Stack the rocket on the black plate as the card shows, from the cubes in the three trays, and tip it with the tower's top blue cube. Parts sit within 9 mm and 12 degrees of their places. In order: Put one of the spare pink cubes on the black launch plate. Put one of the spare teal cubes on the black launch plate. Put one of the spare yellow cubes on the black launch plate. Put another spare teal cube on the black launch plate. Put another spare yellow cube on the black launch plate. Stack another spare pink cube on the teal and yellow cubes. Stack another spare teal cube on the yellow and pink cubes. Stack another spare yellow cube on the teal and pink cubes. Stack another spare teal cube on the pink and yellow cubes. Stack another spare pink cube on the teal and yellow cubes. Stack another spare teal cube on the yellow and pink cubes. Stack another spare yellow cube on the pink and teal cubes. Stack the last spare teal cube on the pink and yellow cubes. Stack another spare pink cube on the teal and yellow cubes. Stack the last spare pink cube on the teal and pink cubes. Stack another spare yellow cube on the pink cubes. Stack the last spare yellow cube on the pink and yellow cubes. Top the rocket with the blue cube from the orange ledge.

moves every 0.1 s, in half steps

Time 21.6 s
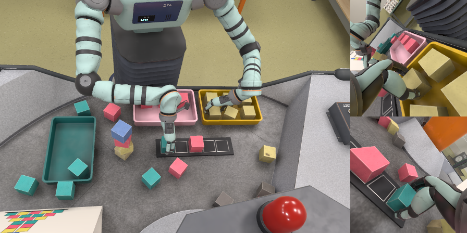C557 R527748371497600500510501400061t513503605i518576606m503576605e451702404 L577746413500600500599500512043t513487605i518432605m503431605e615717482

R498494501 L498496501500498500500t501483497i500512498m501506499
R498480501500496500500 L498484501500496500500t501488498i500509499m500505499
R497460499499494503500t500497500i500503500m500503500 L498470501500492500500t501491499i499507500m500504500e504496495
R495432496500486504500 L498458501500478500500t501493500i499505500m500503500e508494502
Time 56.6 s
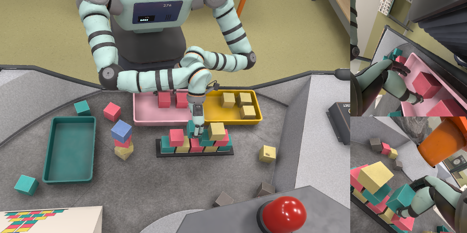C557 R549718373500600500509500400045t513509604i518567605m503567605e473689402 L522737426502597476599500510062t512498605i518424605m503423606e607716465

hold
hold
hold
hold
R497496499
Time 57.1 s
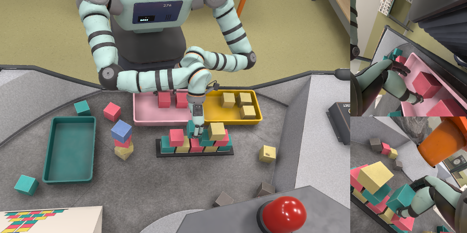C557 R549718373500600500509500400045t513509604i517567605m503567605e473689402 L522737426502597476599500510062t512498605i518424605m503423606e607716465

hold
hold
hold
R498520501500498500500 L498510501
R500546500498494501500 L498524501
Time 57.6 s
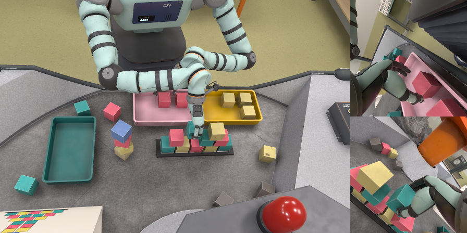C557 R549719373500600500510500400045t513509604i517567605m503567605e472689402 L522737426502597476599500510062t512498605i518424605m503423606e607716465

R500556500 L499530503
R498554501 L499528503499502498500e492520518
R497542504 L498528501
R497528504t500517498 L498526501t500498500i500502500m500503500
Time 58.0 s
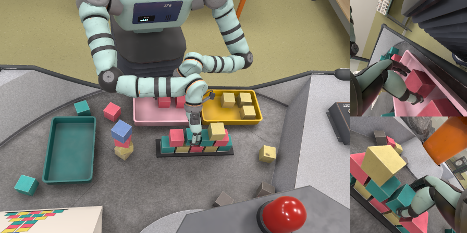C557 R549731373499600500512500401045t513509604i517567605m503567605e471695404 L522744426502597476600500509062t512498605i518424605m503423606e605720469

R499514503 L499518503t500496500i500504500m500505500
R499506503t500513499i500493499m501495499 L498510501t500493500i500507500m500507500
Rt500504500i500498500m500498500 Lt500495500i500505500
Rt500499500i500501500m500501500 Lt500496500i500505500m500505500
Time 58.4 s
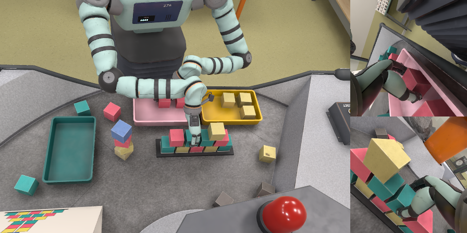C557 R549735373499600500512500401046t512509605i517567605m503567605e471696404 L522748426502597476600500509050t513493605i518430605m503429606e605722471

Rt500499500i500501500 Lt500496500i500504500m500504500
Rt500498500i500502500m500502500 Lt500501500
Rt500498500i500502500m500503500 Lt501485499i499509499m500505499
Rt501495500i500506500m500506500 Lt502469493i499519496m500510497
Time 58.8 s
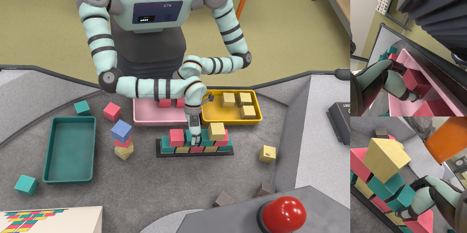C557 R549735373500600500512500401051t512506605i517570605m503570605e471696404 L522748425502597476600500509045t513491605i518433605m503433606e605722471

Rt500495500i500507500m500507500 Lt504458486i499525493m500513496
Rt500496500 Lt503464489i499523494m501512496
Lt502471493i500519496m501510498
R498494501 L499496503t501478496i500514498m501507499
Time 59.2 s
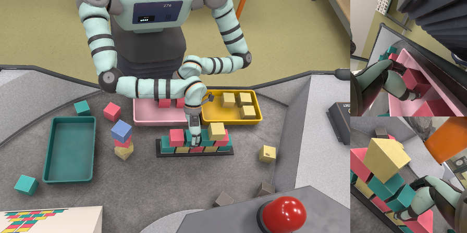C557 R549735373500600500512500401062t512502605i517576605m503576605e471696404 L522748426502597476600500509044t513489605i518433605m504433605e605722471

R496480502500498500500 L499486503500498500500t500485498i500510499m500504499
R495462503500492500500t500497500i500504500m500503500 L500474500500494500500t500490499i500506499m500503499
R485438506500482500500e476472481 L502456495500486500500t500493499i500505499m500502499
R469420510499472498500t500498500e454466475 L503442489500476500500t500495500i500503500m500502500
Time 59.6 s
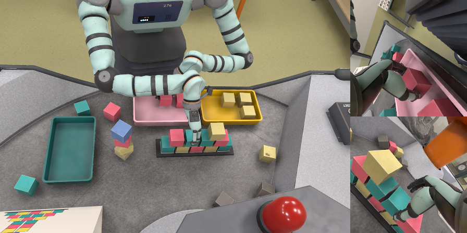C557 R547725373500600499522499402068t512499605i517580606m503579605e468693402 L523741425504597476599500517046t512491604i518432605m504432605e606720469

R437424519500462500500e417476473 L511434478500466500500t501493500i500505500m500503500
R404436528503452501500e383488478 L518428467500458500500t501486498i499509499m500505499
R384462534503446501500 L522432458500454500500t502478496i499514498m500508498
R376484536501442502500 L527440453499452498500t502476495i499515497
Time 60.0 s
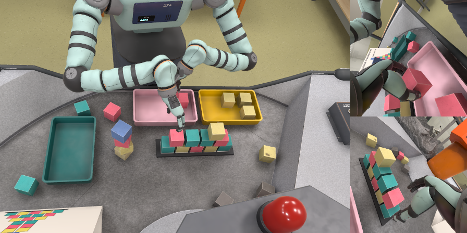C557 R526714380501600499555499417068t512499605i517580605m503579605e444690398 L528727417511597479588500547044t513490604i518433605m503432605e606713461

R374504537501440502500 L530448451499452498500t502475495i500517497m500510498
R373516538503438501500 L531452449500454500500t501478496i500516497
R375524539503436501500e354510571 L533458448500454500500t501480497i500514498m500509499e493468467
R377530538501436502500e369502581 L533462448499452498500t501483497i499512498m500507499
